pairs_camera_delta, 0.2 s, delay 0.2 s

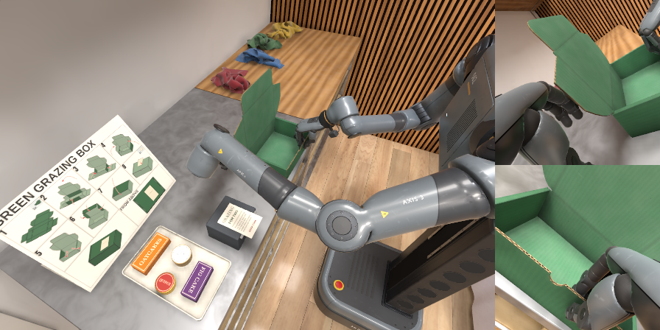R 217 -79 1005, 0 66 75, -90 -33 29, 0, tips 17 37 123, 24 51 125, 6 51 124, -13 49 121. L -67 -31 859, 6 37 92, -14 92 -36, 62, tips 17 -7 123, 27 -86 125, 6 -86 125, -16 -86 121. Base. Camera 1555, -1 -67 -75

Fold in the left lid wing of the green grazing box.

R: position x=+2 y=+7 z=+6 rotation rx=+0.1 ry=+0.2 rz=-0.1 grip=+1 thumb thumb_x=+4 thumb_y=+29 thumb_z=-14 index index_x=-2 index_y=-19 index_z=-9 middle middle_x=+0 middle_y=-6 middle_z=-3 ring ring_x=+0 ring_y=-5 ring_z=-2 | L: position x=+56 y=+11 z=-12 rotation rx=+0.0 ry=-4.2 rz=-4.4 grip=+1 thumb thumb_x=+0 thumb_y=+0 thumb_z=+0 index index_x=+0 index_y=+0 index_z=+0 middle middle_x=+0 middle_y=+0 middle_z=+0 ring ring_x=+0 ring_y=+0 ring_z=+0 | base forward=+0 left=+0 turn_left=+0.0
